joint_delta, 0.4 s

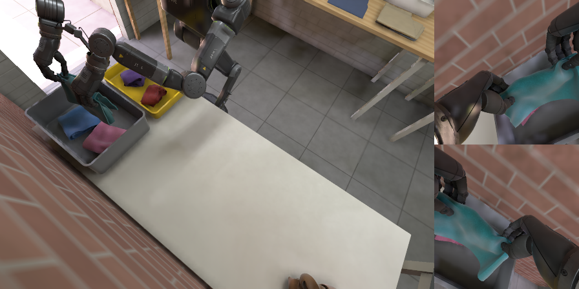R joints 107 35 -114 92 71 -45 64, 588 -125 244, 4 13 -99, 99 13 5, 5, tips 15 41 123, 23 61 125, 3 60 125, -12 57 122, -28 56 109. L joints 58 9 -42 91 21 -94 47, 576 28 245, 6 -12 -99, -100 -3 -5, 5, tips 22 -40 123, 22 -61 125, 4 -59 124, -12 -58 120, -27 -57 109. Torso joints 351. Base. Camera 673 650 892, -36 -23 -90, -65 76 7

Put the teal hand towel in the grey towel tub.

R454465497421566499437495t504529485i498481492m501490496r501495498l500500500 L503499478417549543491495t498471485i498518493m500508496r500501500l500500500 B500500500
